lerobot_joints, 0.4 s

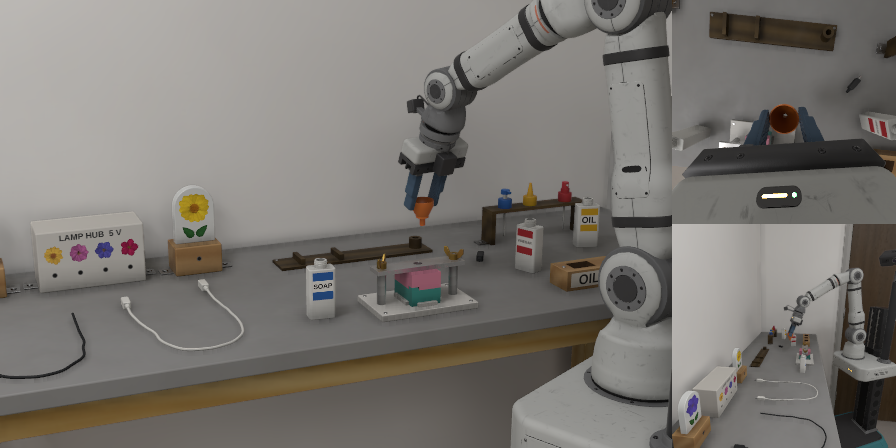R joints 7 4 117 -5 39 11, 532 -74 156, 33 -10 -94, -26 -97 1, 41. Torso joints 523. Base. Camera -552 1331 613, 65 -71 -27, -74 -68 -1
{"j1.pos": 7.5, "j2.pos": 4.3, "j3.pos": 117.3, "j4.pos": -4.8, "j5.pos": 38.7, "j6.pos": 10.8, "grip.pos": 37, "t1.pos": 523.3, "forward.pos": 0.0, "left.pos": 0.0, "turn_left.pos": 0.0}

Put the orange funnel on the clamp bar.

{"j1.pos": -3.8, "j2.pos": -2.8, "j3.pos": 126.5, "j4.pos": -8.6, "j5.pos": 38.0, "j6.pos": 21.7, "grip.pos": 33, "t1.pos": 523.3, "forward.pos": 0.0, "left.pos": 0.0, "turn_left.pos": 0.0}
